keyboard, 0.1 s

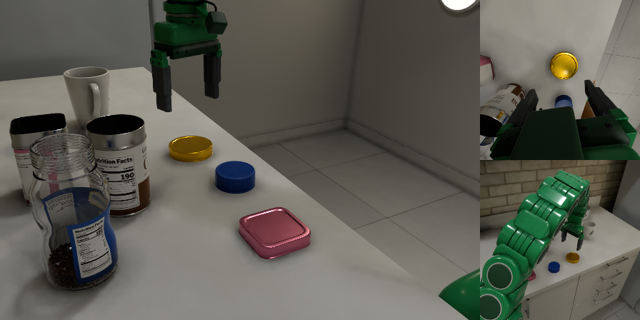R -82 226 697, 0 100 -1, 69 0 72, 94. Camera 343, 1 44 90, 100 -2 0

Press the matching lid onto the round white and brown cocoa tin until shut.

> a1 f9 w7 q1
